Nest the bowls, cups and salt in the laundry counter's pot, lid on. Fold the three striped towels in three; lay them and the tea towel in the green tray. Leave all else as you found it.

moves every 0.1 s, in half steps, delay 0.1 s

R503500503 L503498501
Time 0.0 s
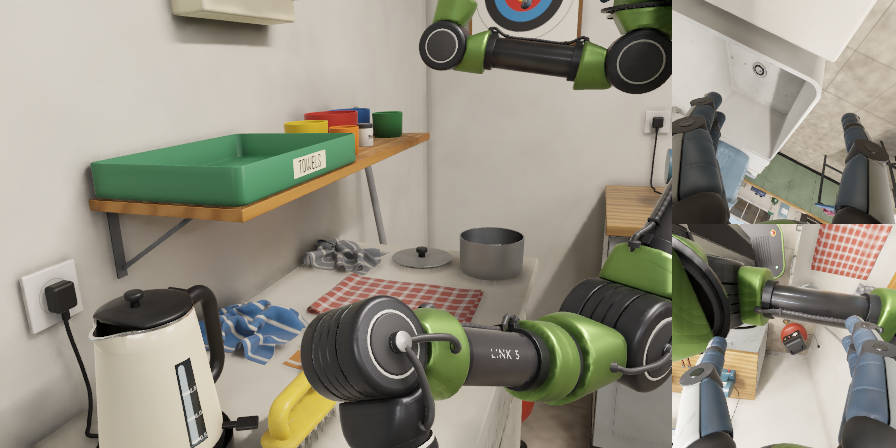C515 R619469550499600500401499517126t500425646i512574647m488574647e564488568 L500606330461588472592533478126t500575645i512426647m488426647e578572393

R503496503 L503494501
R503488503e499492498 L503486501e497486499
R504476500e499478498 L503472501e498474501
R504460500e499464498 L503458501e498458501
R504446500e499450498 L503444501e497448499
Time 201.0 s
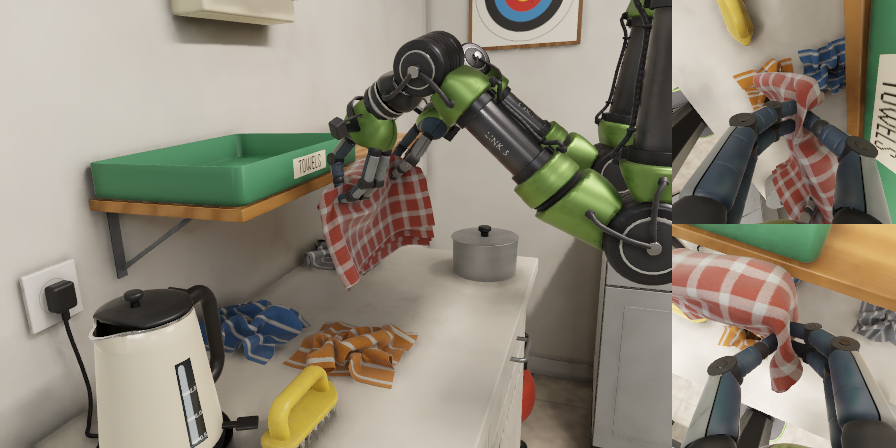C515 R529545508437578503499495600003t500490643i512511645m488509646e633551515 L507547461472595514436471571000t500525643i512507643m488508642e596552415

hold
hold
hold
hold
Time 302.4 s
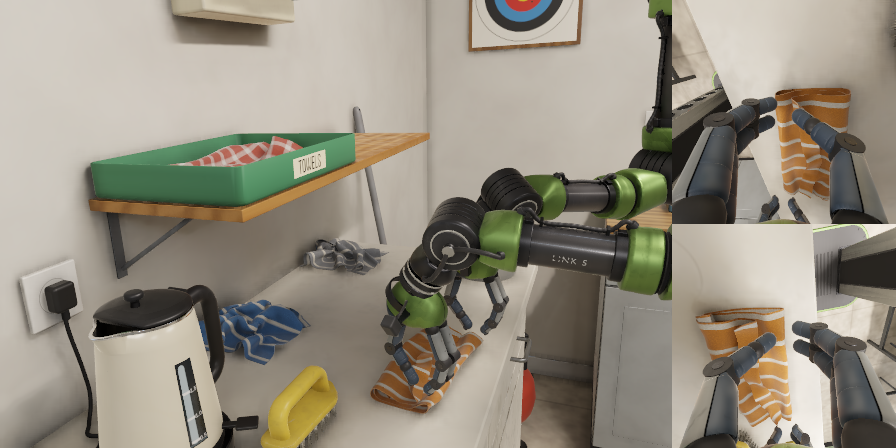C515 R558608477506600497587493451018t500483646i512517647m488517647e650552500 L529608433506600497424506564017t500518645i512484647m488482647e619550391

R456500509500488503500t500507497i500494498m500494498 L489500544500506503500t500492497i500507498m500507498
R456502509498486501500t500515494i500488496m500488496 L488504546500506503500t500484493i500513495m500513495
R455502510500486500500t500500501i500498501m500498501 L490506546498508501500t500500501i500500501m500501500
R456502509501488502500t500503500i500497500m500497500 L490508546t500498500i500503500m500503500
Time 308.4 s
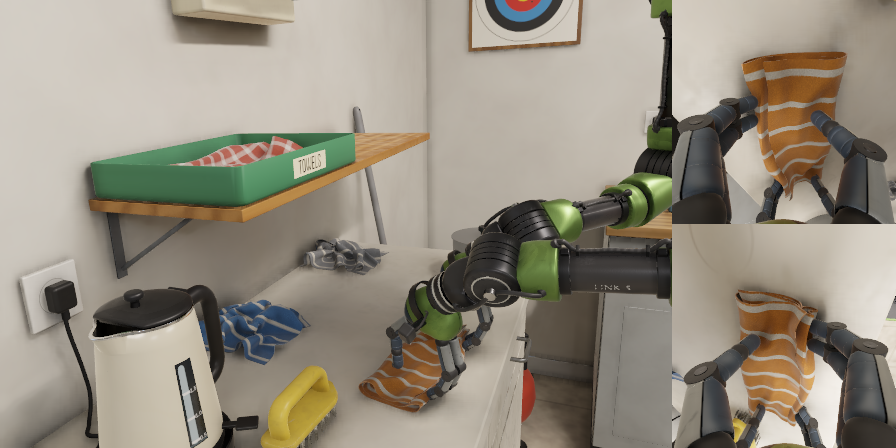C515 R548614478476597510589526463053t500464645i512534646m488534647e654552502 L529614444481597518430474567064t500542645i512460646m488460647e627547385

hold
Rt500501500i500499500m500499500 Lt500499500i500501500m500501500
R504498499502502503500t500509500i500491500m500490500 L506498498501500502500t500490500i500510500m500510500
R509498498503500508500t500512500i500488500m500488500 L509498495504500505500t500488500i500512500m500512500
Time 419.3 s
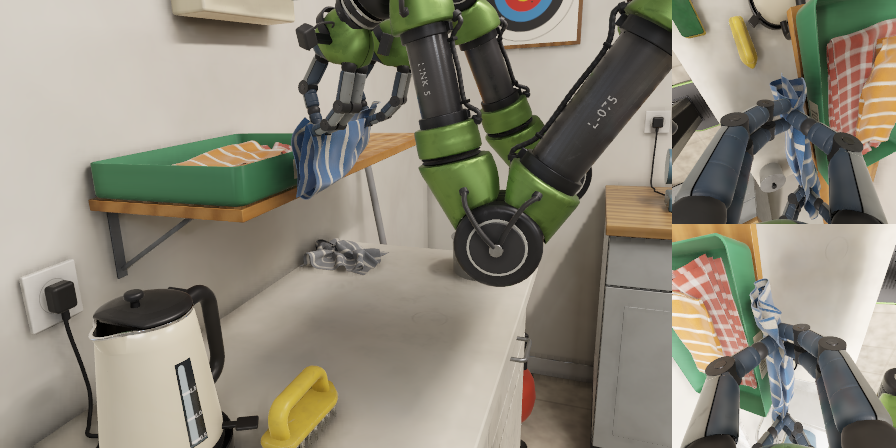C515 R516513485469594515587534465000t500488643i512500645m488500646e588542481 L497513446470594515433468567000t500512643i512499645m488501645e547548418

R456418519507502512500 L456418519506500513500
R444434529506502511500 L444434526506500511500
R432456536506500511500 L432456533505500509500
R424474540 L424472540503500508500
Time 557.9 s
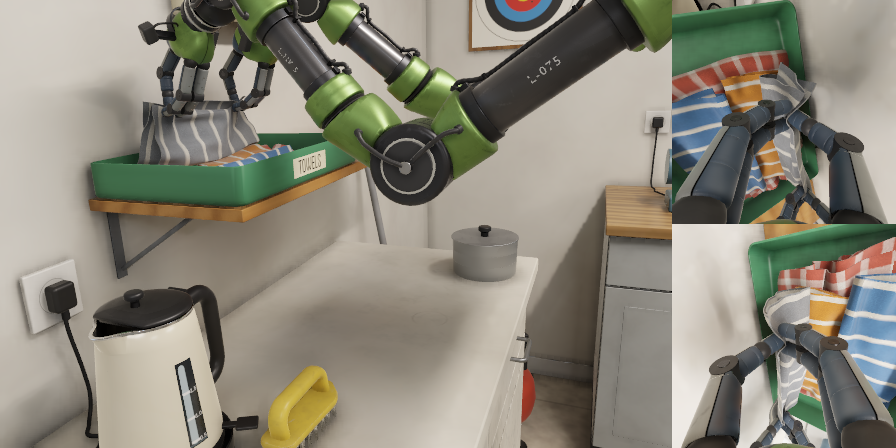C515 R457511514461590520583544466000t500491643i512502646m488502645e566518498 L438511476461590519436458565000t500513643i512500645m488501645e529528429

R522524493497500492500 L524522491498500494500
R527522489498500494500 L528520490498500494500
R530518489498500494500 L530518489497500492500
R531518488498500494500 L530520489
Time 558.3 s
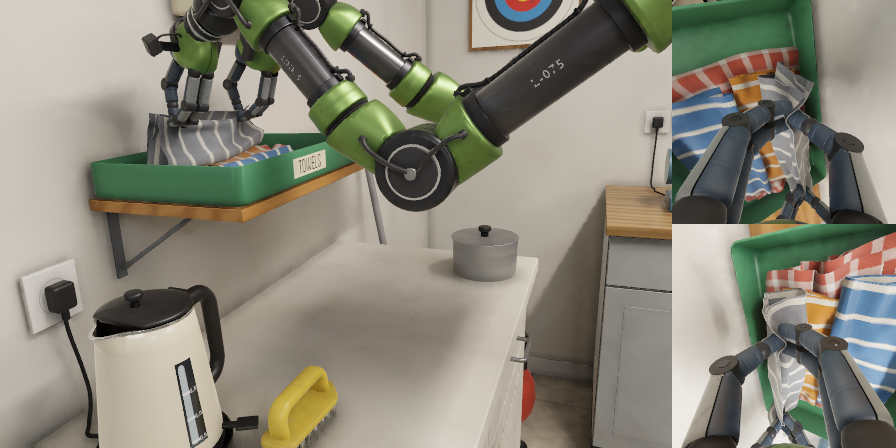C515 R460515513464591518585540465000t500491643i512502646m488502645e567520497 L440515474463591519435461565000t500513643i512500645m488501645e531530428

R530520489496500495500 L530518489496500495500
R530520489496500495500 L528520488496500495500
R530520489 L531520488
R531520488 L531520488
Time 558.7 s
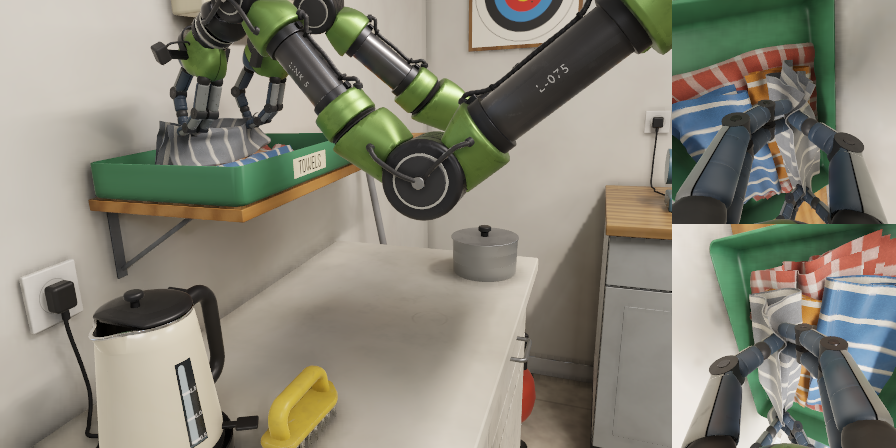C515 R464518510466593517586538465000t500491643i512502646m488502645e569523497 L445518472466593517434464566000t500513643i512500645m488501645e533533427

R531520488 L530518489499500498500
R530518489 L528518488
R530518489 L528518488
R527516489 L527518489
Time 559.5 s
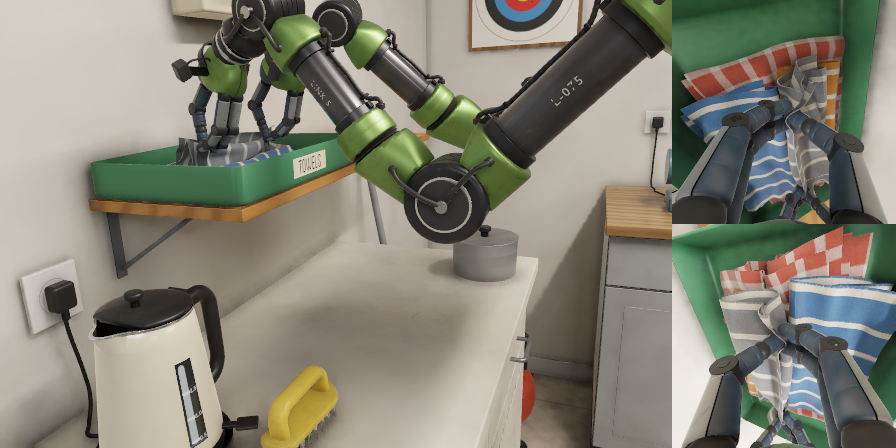C515 R472524506467593516586537465000t500491643i512502646m488502645e575531495 L453525468467593517434465566000t500513643i512500645m488501645e540540424

L509502498
hold
hold
hold
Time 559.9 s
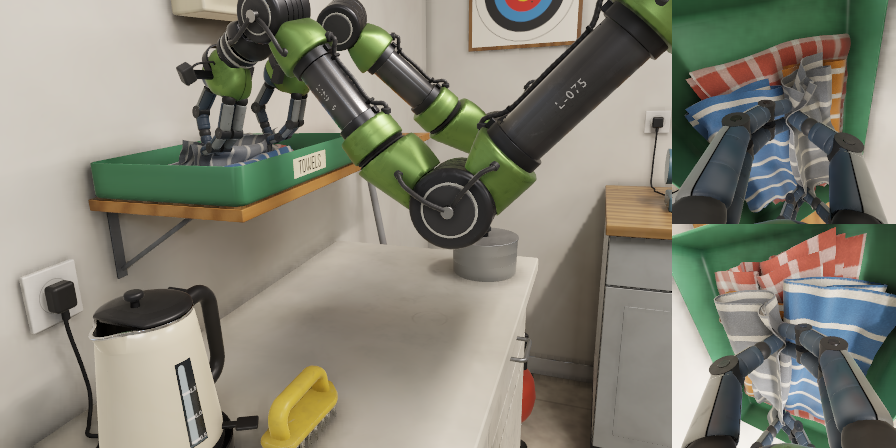C515 R473525506467593517586537465000t500491643i512502646m488502645e576532495 L453525468467593517434465566000t500513643i512500645m488501645e540541424

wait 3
R507498499 L507498499501500502500
R510498497501500502500 L509498498
R516498495 L515498496501500504500
R521498494501500504500 L518496494501500504500
R522498493501500504500 L522496493501500504500
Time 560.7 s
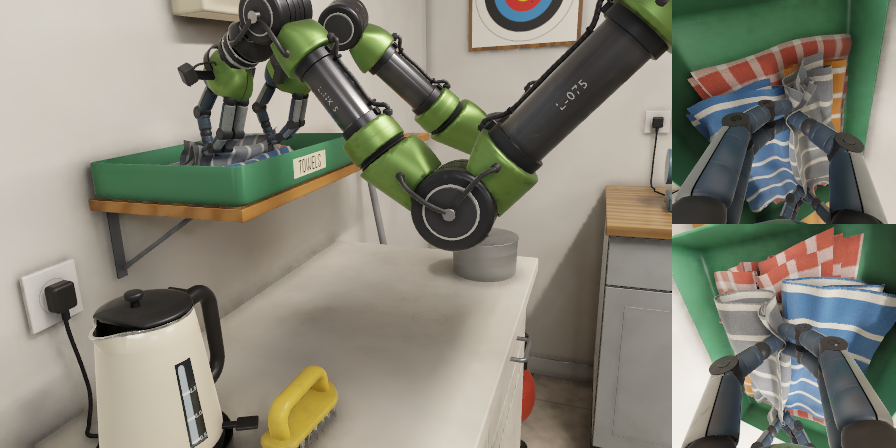C515 R473525506466593517586538465000t500491643i512502646m488502645e576533494 L454525468466593517434464566000t500513643i512500645m488501645e541542424

R522496493502500506500 L522496493501500504500
R522496493 L522496493502500503500
R521498494502500503500 L522496493502500503500
R518498494502500503500 L518496494502500503500
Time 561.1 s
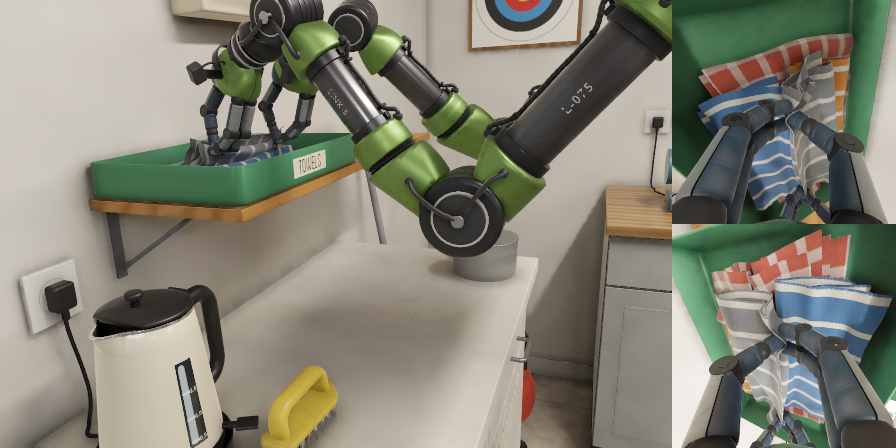C515 R476525504464591518585540465000t500491643i512502646m488502645e579535493 L457525466464592518435462566000t500513643i512500645m488501645e543544423

R515498496 L515498496
L510498497
R507498499
hold
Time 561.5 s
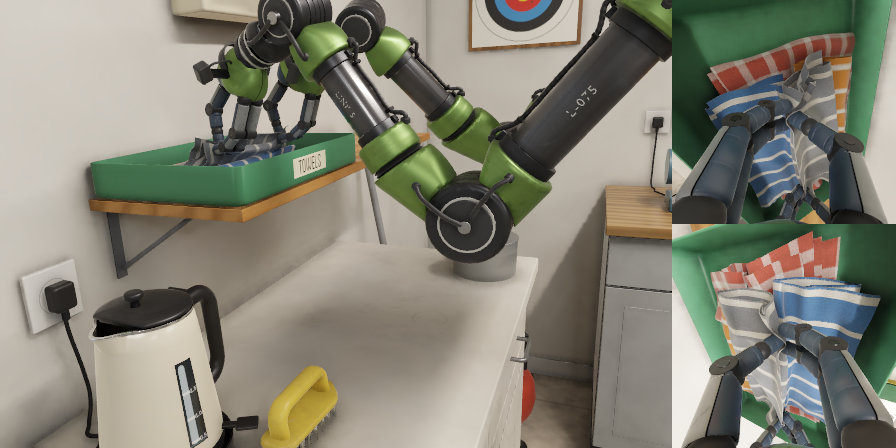C515 R478525503463591519584542466000t500491643i512502646m488502645e580537493 L459525465463591519435460565000t500513643i512500645m488501645e545545422

hold
R506498501i500481489m500481490 L506496501501500502500t500477488m500518489
R507496499t500516492i500489493m500490494 L507496499t500484492i500509494m500509493
R510496497t500500499i500506499m500506499 L510496497t500498499i500492500m500492499
R515496496t500488502i500516501m500516501 L512496496t500508502i500480502m500479501
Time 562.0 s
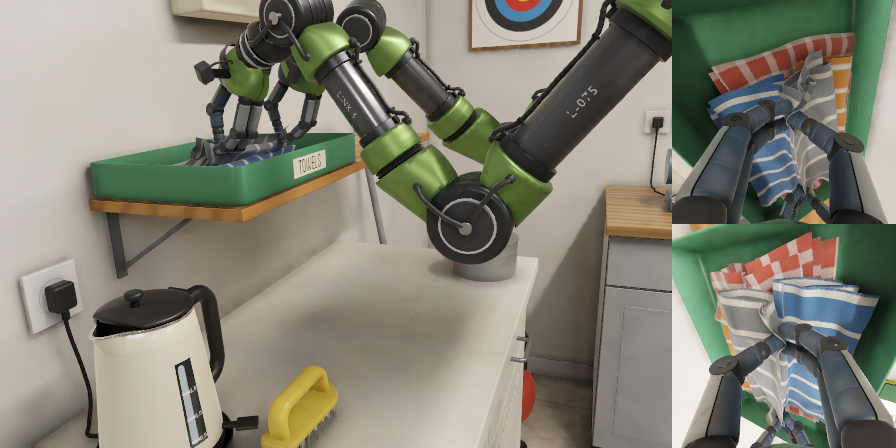C515 R478525503463591519584542466000t500491643i512502646m488502645e580537493 L459525465463591519436460565000t500513643i512500645m488501645e545546422

R518496494t500485502i500519501m500519501 L516496495499500498500t500511503i500479502m500478502
R521496494499500498500t500485503i500516502m500516502 L521496494498500497500t500511503i500482502m500481502
R522492493498500497500t500493501i500508501m500508501 L524492491496500495500t500505501i500492500m500492501
R524486491496500495500t500499500i500502500 L525486490496500495500i500498500m500498500
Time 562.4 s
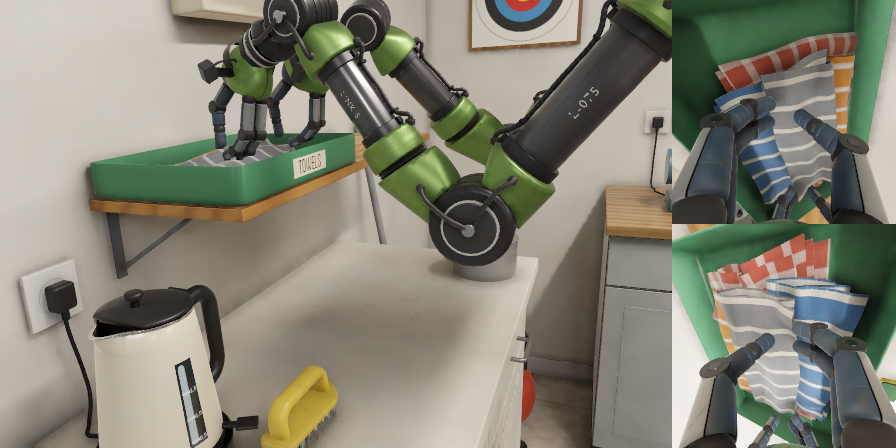C515 R480524502463591519584542466023t500479645i512519646m488519646e581538492 L461524464463591519435460565023t500521645i512481646m488481646e546546421

R525478490495500491500t500501500 L525478490497500492500
R525468490495500491500 L525468490495500491500m500501500
R527458489495500491500 L525458490495500491500
R528450488495500491500 L530450489495500491500
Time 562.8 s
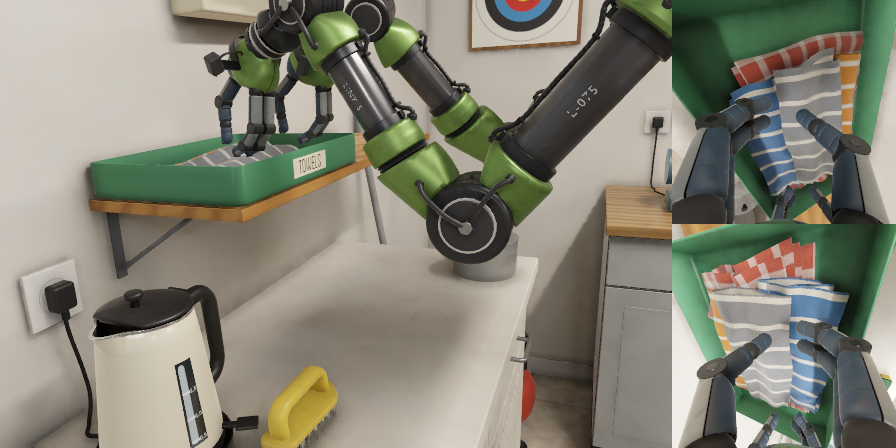C515 R484522501466592517586538465026t500478645i512521647m488521647e580537492 L464522462466593517434464566027t500522645i512478646m488478646e544545422

R534444485495500491500 L536444487495500491500
R537444486495500491500 L537444486495500491500
R530458489497500492500 L530456489497500492500
R519474495
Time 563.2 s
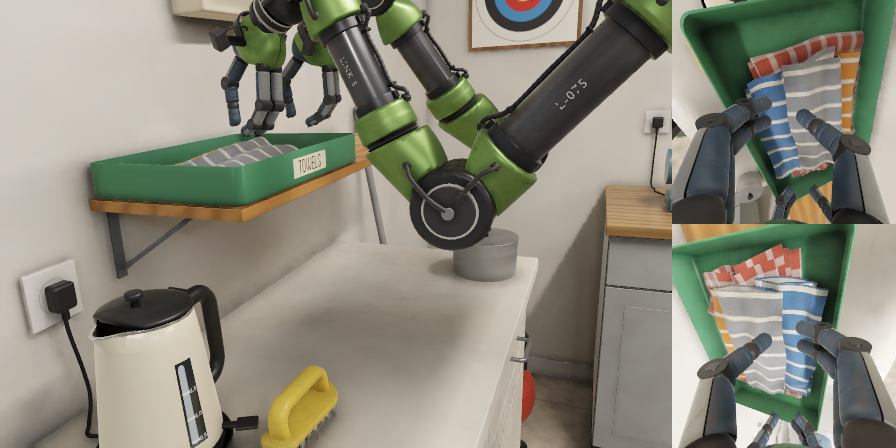C515 R488514498470594515587533464026t500478645i512521647m488521647e577533490 L469514460470594515432468567026t500522645i512479646m488479646e540541424

hold
hold
hold
hold
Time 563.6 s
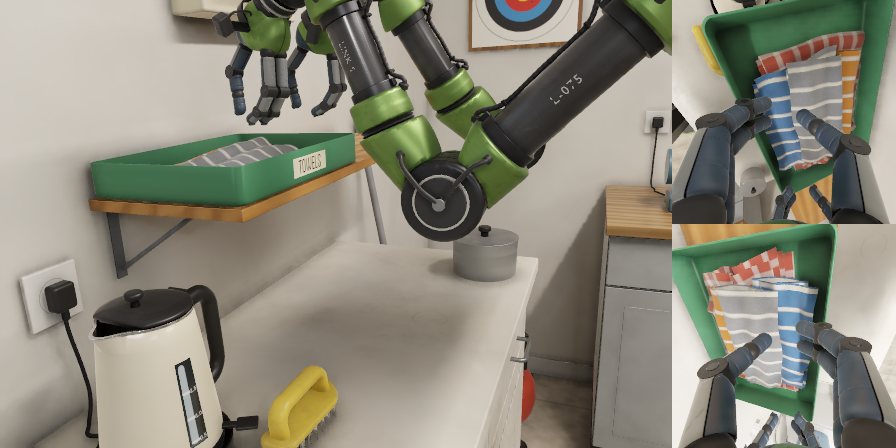C515 R490511497472595514588531464026t500478645i512521647m488521647e575531490 L471511459472595514432470567026t500522645i512479646m488479646e537539424

R521498494t500491500i500509500m500508500 L519498492t500509500i500491500m500491500
R537498486t500483500i500517500m500517500 L538498483t500517500i500483500m500483500
R561498474501500502500t500476500i500524500m500524500 L562498471501500502500t500524500i500476500m500475500
R581498467t500473500i500527500m500528500 L578498463t500527500i500473500m500472500
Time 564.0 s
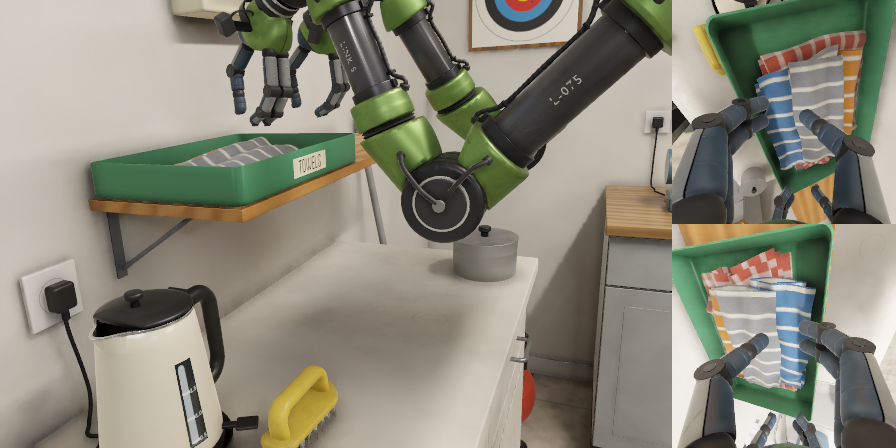C515 R492511497472595514588531464039t500471646i512527647m488527647e576532489 L472511458472595514432470567040t500529646i512472647m488473647e538539424

R593498462502500503500t500472500i500529500m500529500 L589498458501500504500t500528500i500471500m500471500
R597500461t500472500i500527500m500528500 L592500455t500527500i500471500m500474500
R595506463t500480500i500521499m500521499 L592506455t500519500i500478499m500479499
R591516463t500488500i500514499m500513499 L589514458500500500500t500511500i500487499
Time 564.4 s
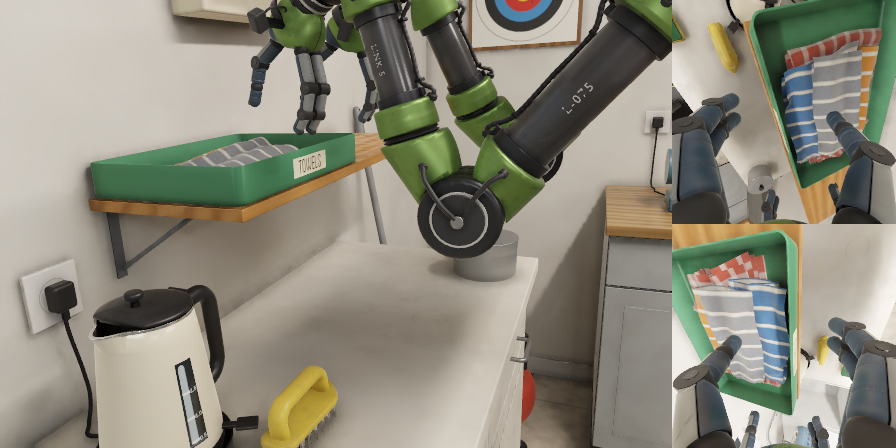C515 R504511491471594515588533464105t500438646i512560648m488561648e582537485 L484511452470594515432468567105t500562646i512439648m488439647e543544421

R580534469t500494499 L577534462t500506499m500493499
R567552475499500498500 L564552467499500496500
R553568483498502497500 L549568474
R540578489498502494500 L536578481498500494500
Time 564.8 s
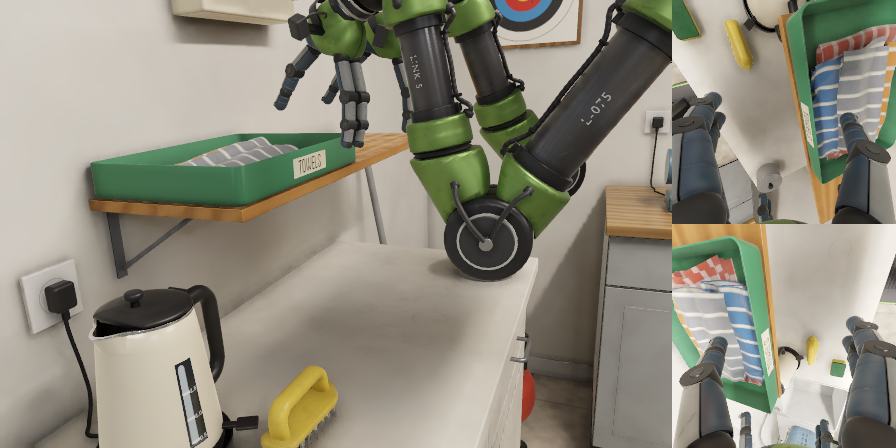C515 R518517485471594515587533464126t500425645i512574646m488574647e592546482 L497517444471594515432469567126t500574645i512426646m488426646e553552415

R532582492497500492500 L529582485495500494500t500501500
R529584495497500492500 L526584487495500494500
R528586496497500492500 L523584487495500494500
R528586496 L523584487498500494500
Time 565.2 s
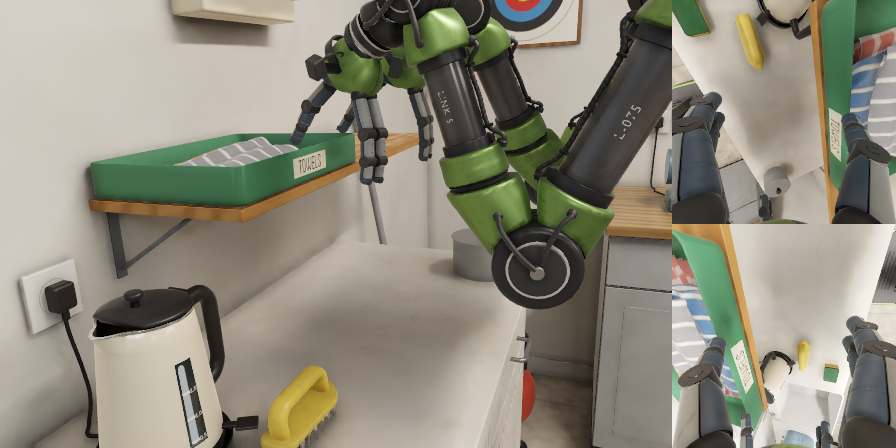C515 R522528483473595513588530464126t500425645i512574646m488574647e600551484 L501528442473596513432472567126t500575645i512426646m488426646e563557412

R526586494498500494500 L523584487498500494500
R525584496496500495500 L521584488498500494500
R522582495495500494500 L520584489497500492500
R522582495497500492500 L518582491497500492500
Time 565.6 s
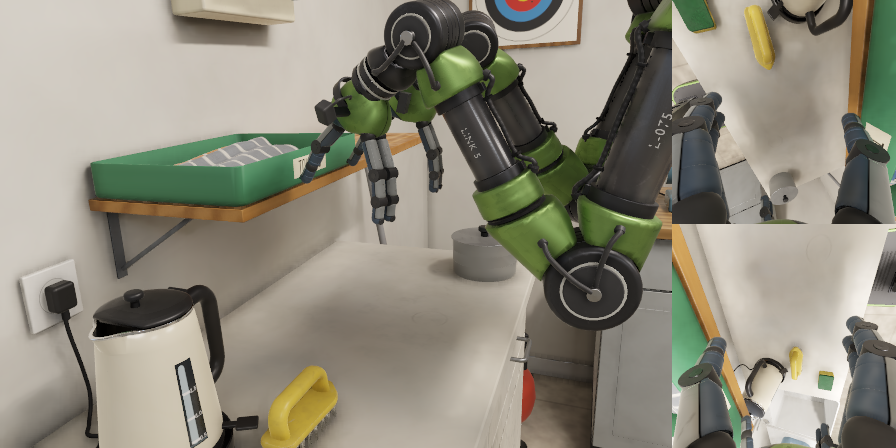C515 R526541482477596512589526463126t500425645i512574646m488574647e610556487 L504541440477597512431475568126t500575645i512426646m488426646e577562407

R520582497497500492500 L518582491497500492500
R520582497497500492500 L518580491496500495500
R520582497495500494500 L518582491496500495500
R520582497 L517580489496500495500
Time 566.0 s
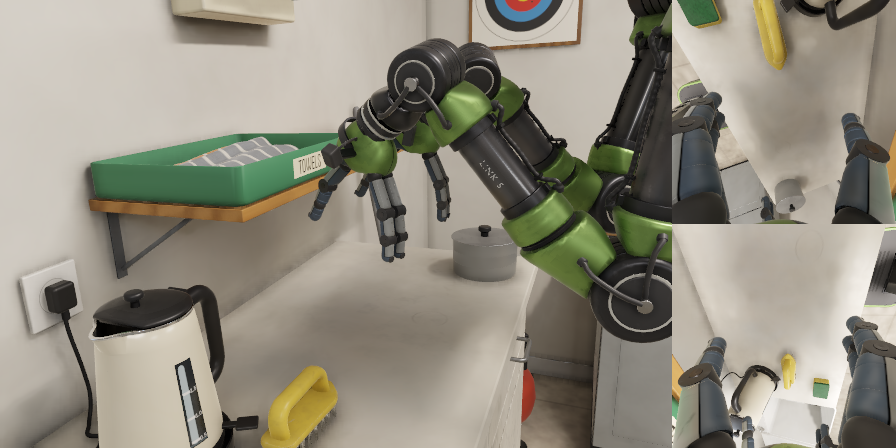C515 R529556481481598510590521462126t500425645i512574646m488574647e620560490 L507556438481598510430480568126t500575645i512426646m488426646e591565402

R520582497498500494500 L517580489498500494500
R520580497498500494500 L515580490498500494500
R520580497497500492500 L517582492497500492500
R520578497495500494500 L517580492
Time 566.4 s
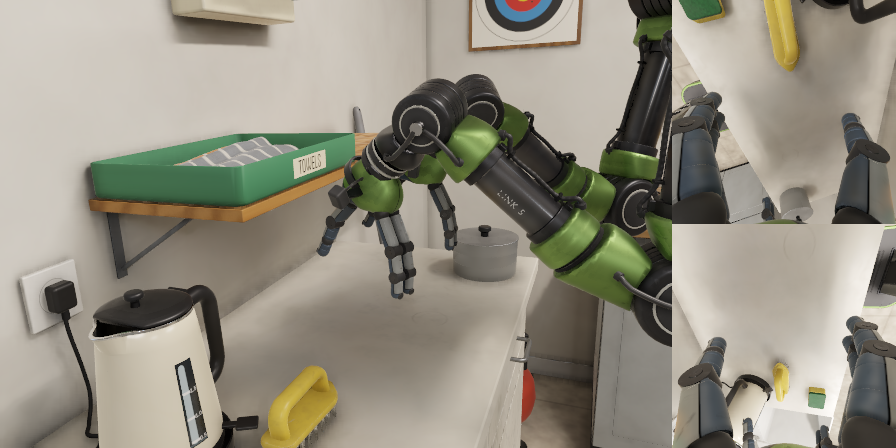C515 R531569481484598508591518462126t500425645i512574646m488574647e627563492 L509569436484598508429483568126t500575645i512426646m488426646e600565400

R516568498496500495500 L514568492496500495500
R513552497498500497500 L512552493498500497500
R510532500 L509532495
R507516499
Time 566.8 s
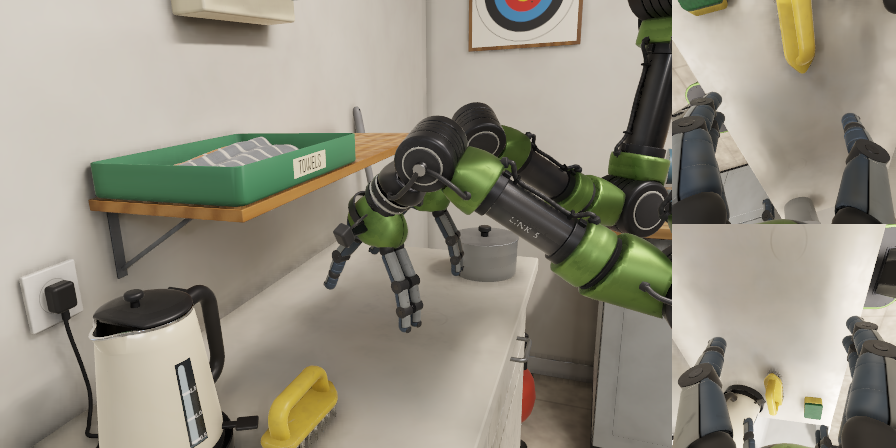C515 R533578480487599507591515462126t500425645i512574646m488574647e631563494 L511579435487599506429486569126t500575645i512426646m488426646e605565398

hold
hold
hold
hold
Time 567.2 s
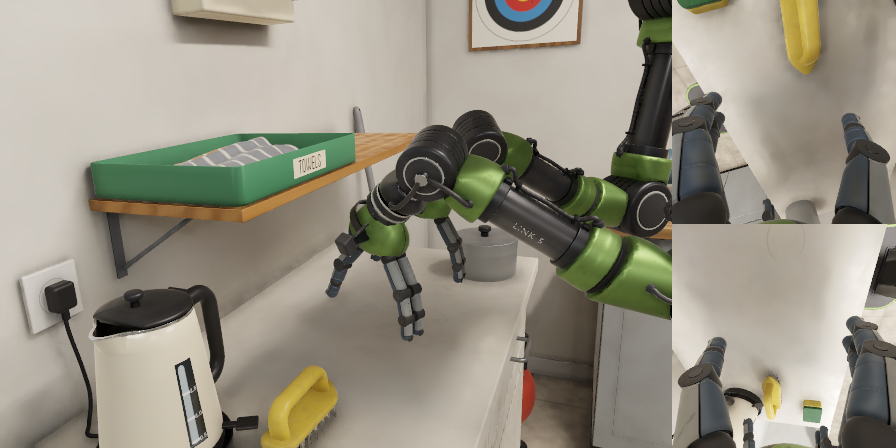C515 R534581480487599506591514462126t500425645i512574646m488574647e632564494 L511581435487599506429487569126t500575645i512426646m488426646e606565398

hold
hold
hold
hold
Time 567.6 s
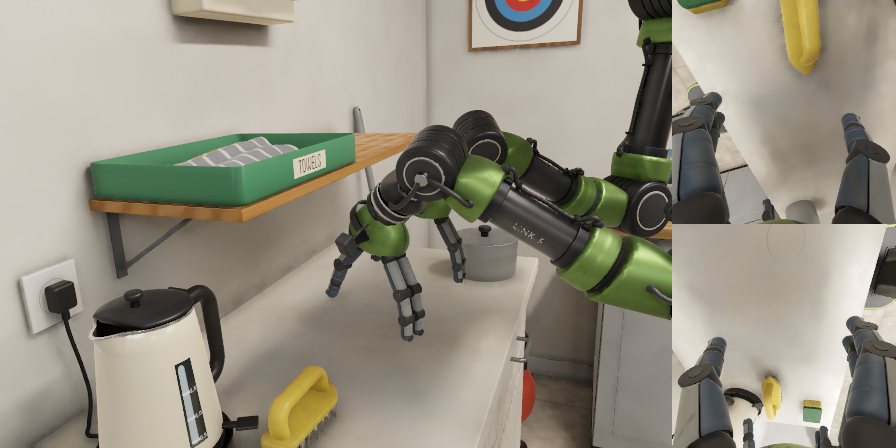C515 R534581480487599506591514462126t500425645i512574646m488574647e632564494 L511581435487599506429487569126t500575645i512426646m488426646e606565398

hold
hold
hold
hold
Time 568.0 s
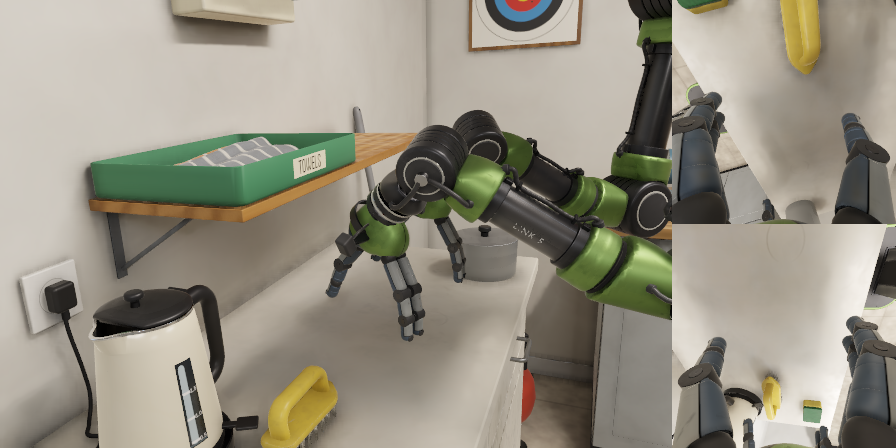C515 R534581480487599506591514462126t500425645i512574646m488574647e632564494 L511581435487599506429487569126t500575645i512426646m488426646e606565398

done
